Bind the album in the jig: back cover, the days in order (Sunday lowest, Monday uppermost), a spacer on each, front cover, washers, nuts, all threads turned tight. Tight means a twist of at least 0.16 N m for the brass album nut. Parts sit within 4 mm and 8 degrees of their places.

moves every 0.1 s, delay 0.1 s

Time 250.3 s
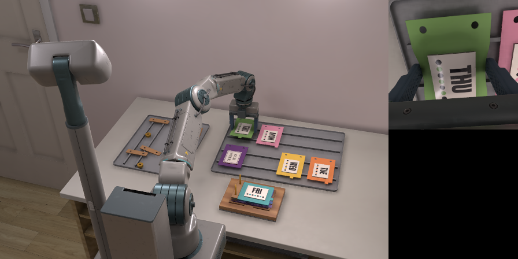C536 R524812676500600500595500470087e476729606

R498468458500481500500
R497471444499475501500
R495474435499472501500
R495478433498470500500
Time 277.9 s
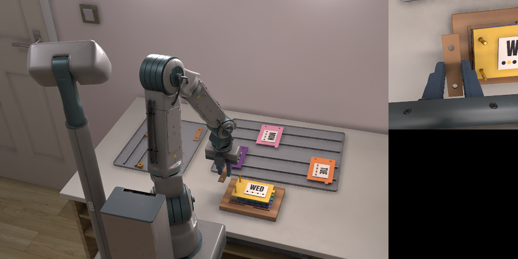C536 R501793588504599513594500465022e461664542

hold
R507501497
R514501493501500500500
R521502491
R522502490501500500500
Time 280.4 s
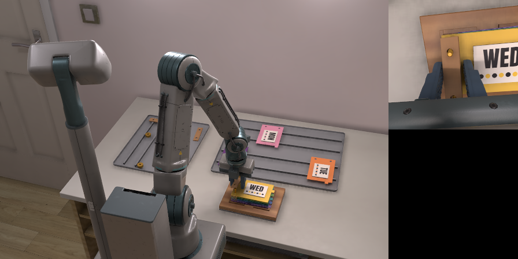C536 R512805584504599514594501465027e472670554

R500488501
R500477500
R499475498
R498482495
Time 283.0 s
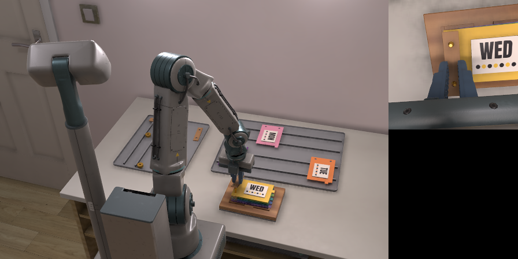C536 R512798582504599514594501465012e468667548

R501497501500500499517
hold
hold
hold
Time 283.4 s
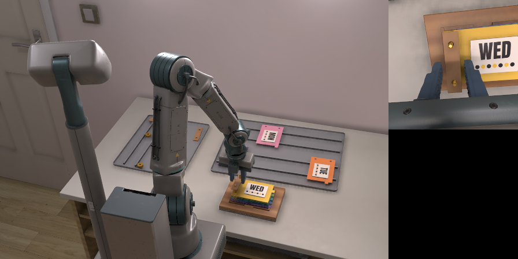C536 R512797583504599514594501465029e467666547

R500500500499499501500
R500501500497499502500
R500502500494500503500
R500503500491500503500
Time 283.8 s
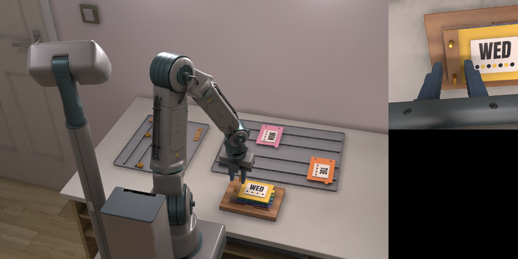C536 R512797583503599512594501465029e467667549

R500503501490500504500
R500503501490500504500
R500503500490500504500
R500503500491500503500
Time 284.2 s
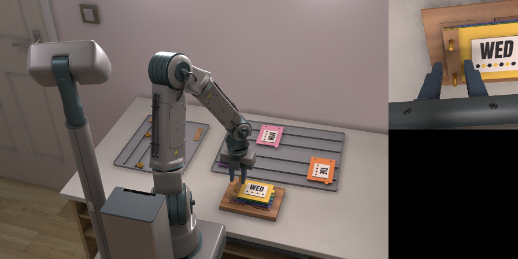C536 R512799583499600499594501465029e465670557

R500502500493500503500
R500501500
hold
hold
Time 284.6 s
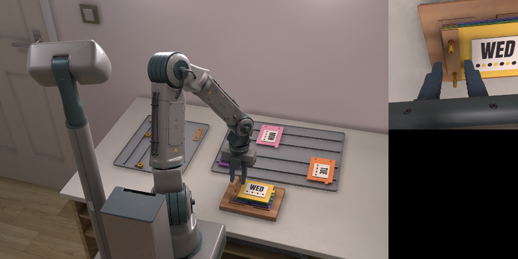C536 R512799583496599489594500465029e464673563

R500490500
R504480501
R519476506501499500500
R537480511501499499500
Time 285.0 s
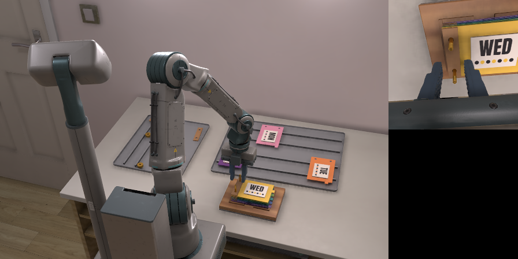C536 R512796583496599489594500465029e463672560

R554488516501499499500
R561495518502499499500
R564503519503499499500
R565508518503499499540
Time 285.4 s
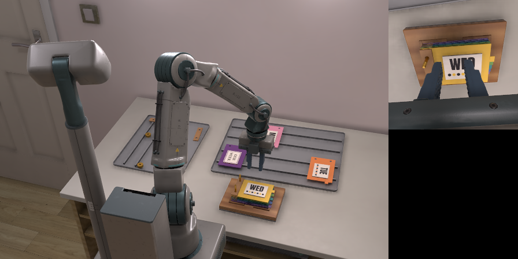C536 R530790590497600491594500466029e470676566

R564513518503499498540
R563517518503499498540
R561521518503499498529
R560524518503499499500
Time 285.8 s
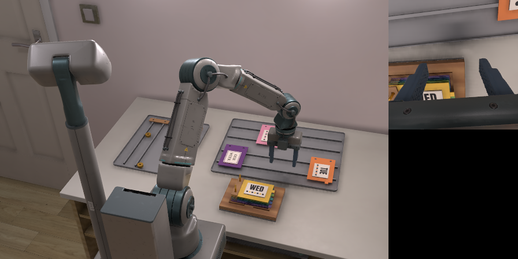C536 R555795599498600495595500468075e486688577

R559525518503499499500
R556525517503499498500
R548523514
R537520511502500499500
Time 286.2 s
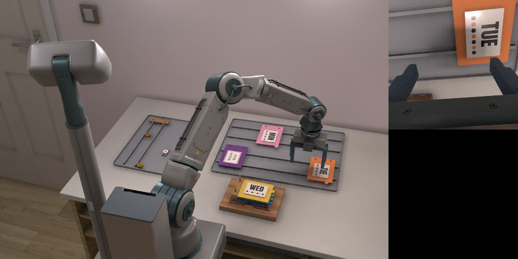C536 R579804607499600498595500469099e505705583

R526515508502500499500
R517510505
R508505503
hold
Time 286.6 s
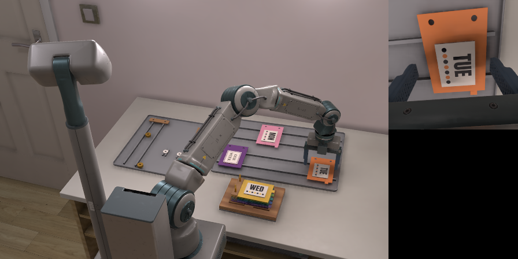C536 R590811611499600500595500469099e514717584

hold
hold
hold
R500505500
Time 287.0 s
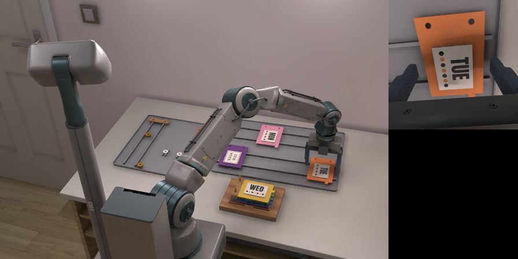C536 R591811612500600500595500469099e515717584

R500509500
R500511500
R500509500
R500506500
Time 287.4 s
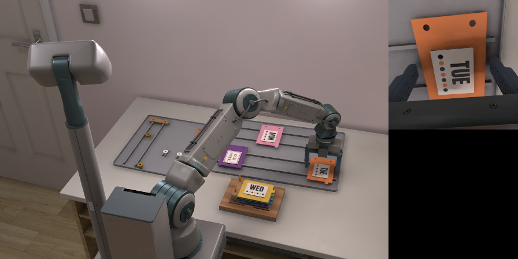C536 R591815612500600500595500469099e515719584

hold
hold
R500500500500500500497
R500500500500500500496
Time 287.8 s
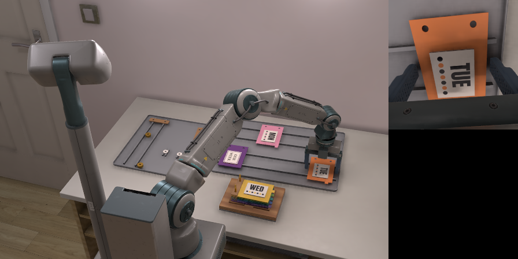C536 R591816612500600500595500469097e515720584

hold
R500499500500500500497
hold
R500500500500500500497
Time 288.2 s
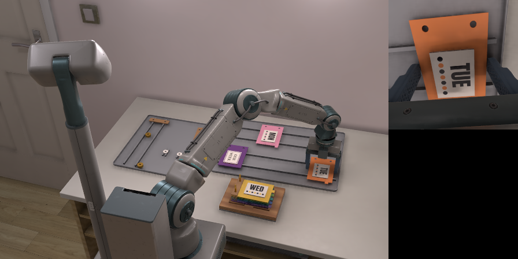C536 R591816612500600500595500469092e516720584

hold
hold
hold
hold
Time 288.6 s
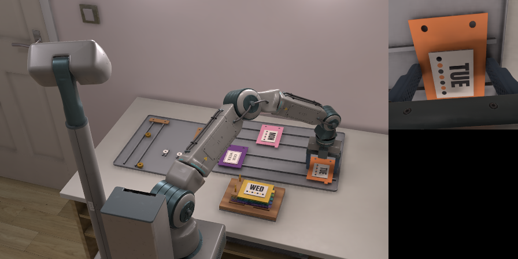C536 R591816612500600500595500469089e516720584

hold
R500500500500500500510
hold
hold
hold
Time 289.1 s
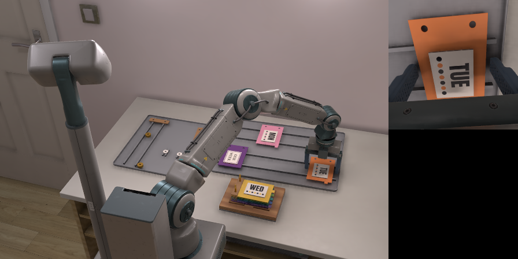C536 R591816612500600500595500469099e516720584

R500497500
R500493500
R500491500
hold
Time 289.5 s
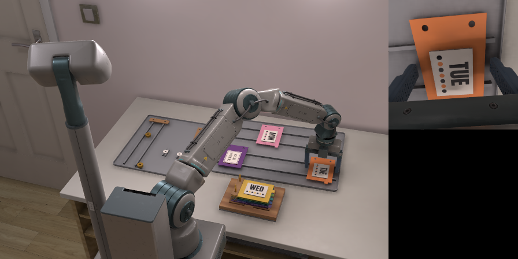C536 R591814612500600500595500469099e515719584

R500498500
hold
hold
R499504500
R499508501
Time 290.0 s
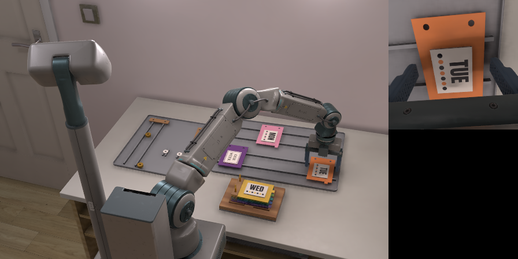C536 R591813612500600500595500469099e515718584

R499508501
R500504500
hold
hold
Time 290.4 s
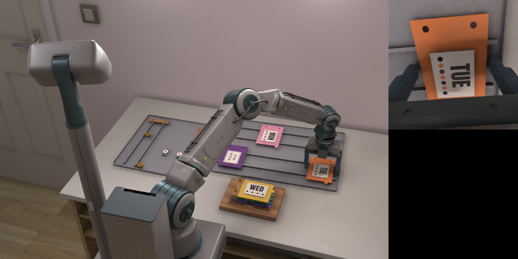C536 R590816612500600500595500469099e515720584

R500500500500500500497
R500500500500500500496
hold
R500500500500500500497
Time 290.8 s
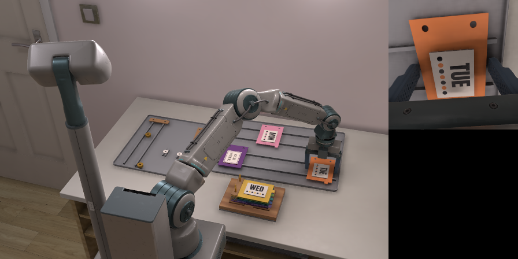C536 R590816612500600500595500469095e515720584

hold
R500500500500500500497
hold
R500499500500500500497
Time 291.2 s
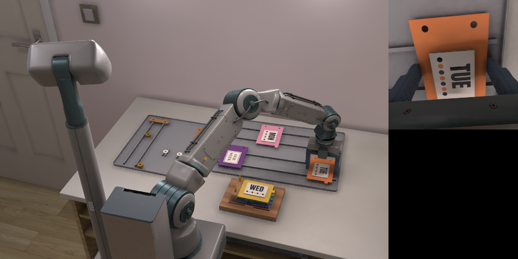C536 R590816612500600500595500469089e515720584

hold
hold
hold
R499489500
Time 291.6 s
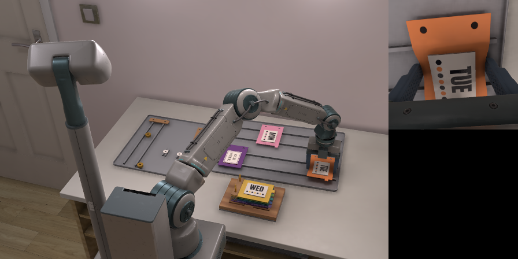C536 R591816612500600500595500469086e515719584

R497477499500499500500
R488466495500493500503
R476464490500485500500
R459464483499474500497
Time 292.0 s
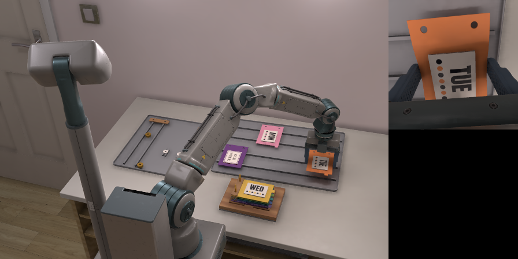C536 R588806610500600500597500475089e513714583

R446466478499466500500
R437472474498460500500
R435480472498458501500
R433489472498457501500
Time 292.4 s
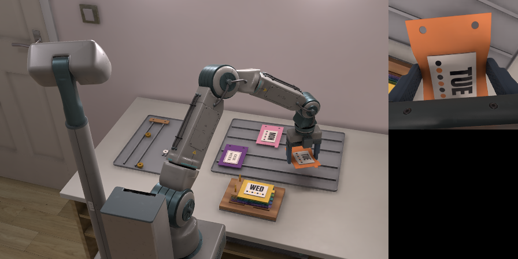C536 R567794600501600498597499523086e498692575

R433496471498457500500
R432500471498456500503
R435503472498458500500
R444507476499463500500
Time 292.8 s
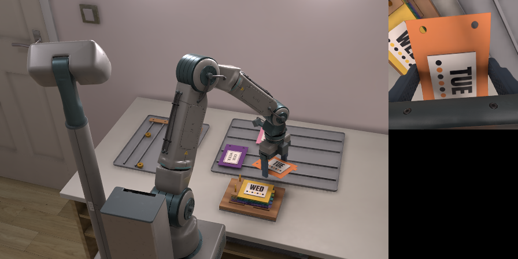C536 R541792587503600497568500574089e484675560

R455511481499471500497
R470513487499481500500
R483513493499489500500
R494508497
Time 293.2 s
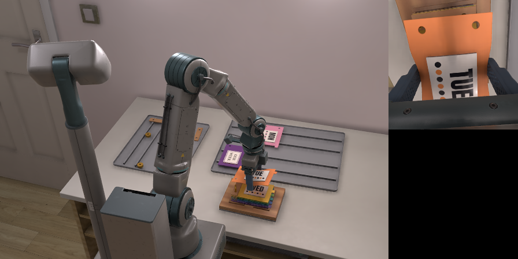C536 R525796579505600497537501593087e477669550

hold
R500500500
hold
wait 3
R500502501503500502500
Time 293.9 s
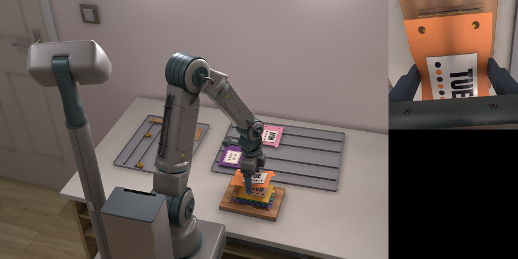C536 R524798579505600497535501594087e477669550

R501504501505499504500
R502506500505499504500
R501506500504500503500
hold
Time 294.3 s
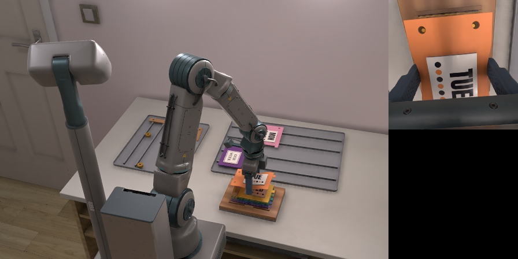C536 R525799579500600502534498594087e480669549

hold
hold
R501501499
R501503499
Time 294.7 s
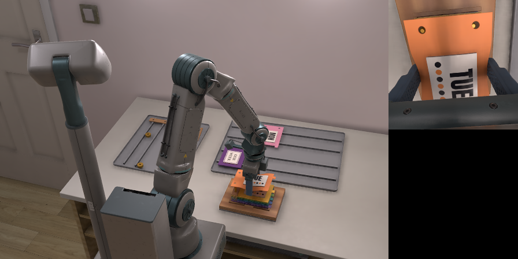C536 R525800579499600503535497594087e482669549

R500505499
R500506500
R500506499498500496500
R501507499496500491500
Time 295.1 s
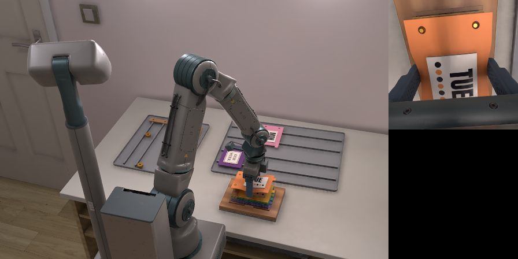C536 R525802579499600503535497594087e483670550

R500507500496500490500
R501506500497500493500
R501504499498500496500
hold
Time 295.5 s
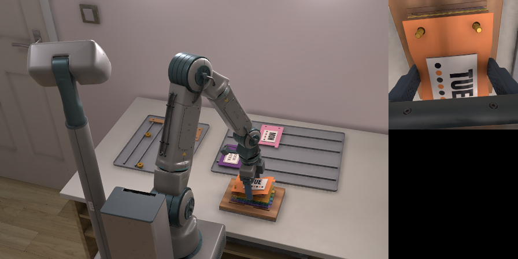C536 R525805578511599499534497594087e479671554

hold
hold
R501499500500500500509
hold
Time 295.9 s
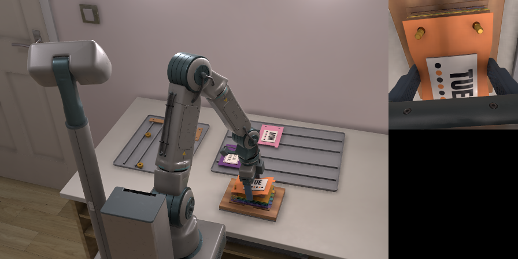C536 R525805578512599499534497594087e478671555

hold
hold
R500499500
R500490500
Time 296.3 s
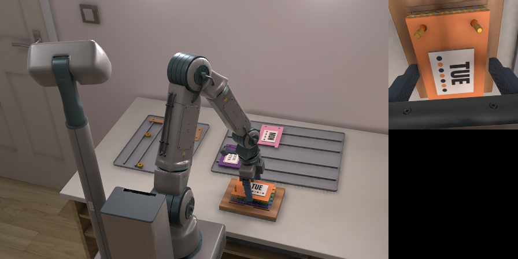C536 R525804578512599499534497594096e478671555

R499479501
R495467507
R489464515500500501500
R478474532500500502500
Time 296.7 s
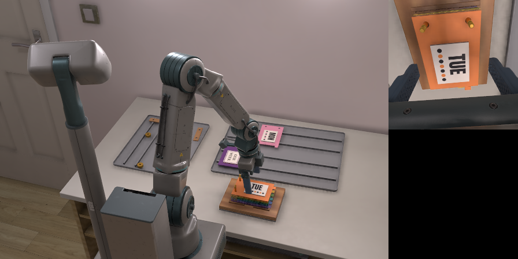C536 R524795580512599499534497594096e474668550

R468489547501500503500
R462499556501500503500
R461501557501500504500
R462501556501500504500
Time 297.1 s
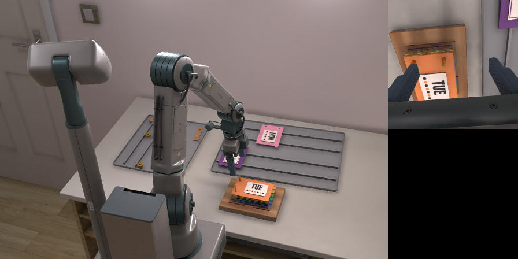C536 R510790598508600500534497594096e467667550

R462503557501500504487
R461505557501500503500
R461507556501500503500
R462509556502500503500
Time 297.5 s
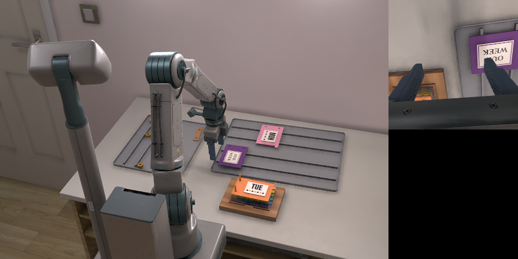C536 R493792619503600500535499594083e462672561

R463510556502500503500
R462510556502500503500
R461510556501499504500
R462510556501499504500
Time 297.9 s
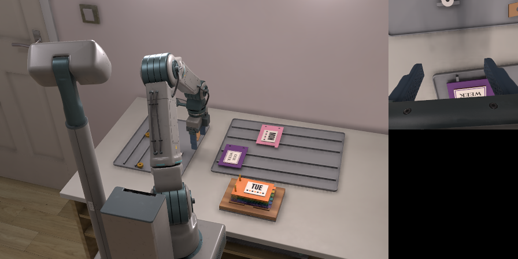C536 R476796641499600502535499594083e456680573

R463511557502500503500
R463510556502500503500
R462510556502500503500
R462510556502500503500
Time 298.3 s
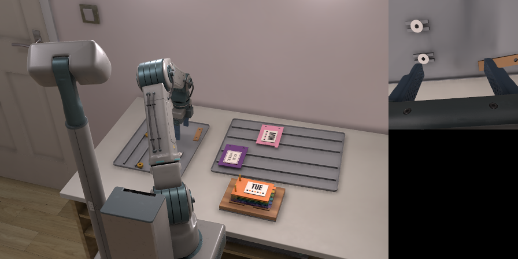C536 R459800662494600502534500594083e450692586

R463511556502500503500
R463511555501500503500
R465512553501500503500
R470513545502500503500
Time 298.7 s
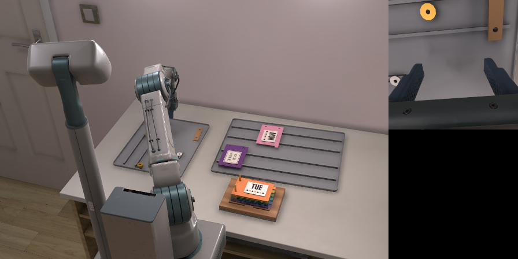C536 R442804683490599503534500594083e445709598

R477514536
R486512525501501502500
R491510516
R496505508501500501500
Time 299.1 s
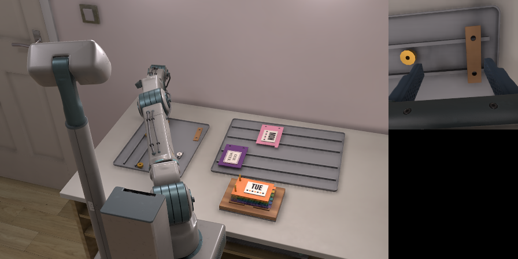C536 R432810696487599504535501594083e444731607

hold
hold
hold
R501505499
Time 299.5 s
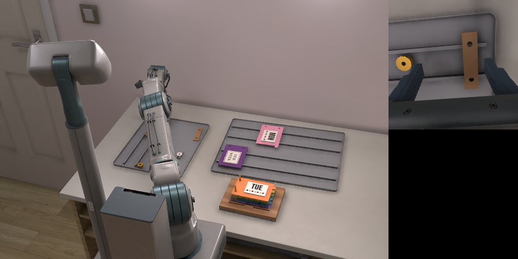C536 R431811697487599505535500594083e444734608

R500511499
R500513499
R500510500
R500505500
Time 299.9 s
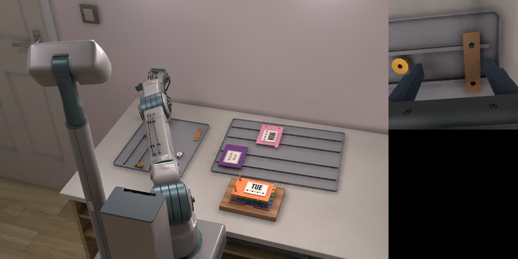C536 R431815697487599505535500594083e444736608

hold
hold
R500500500500500500460
R501500500500500500460
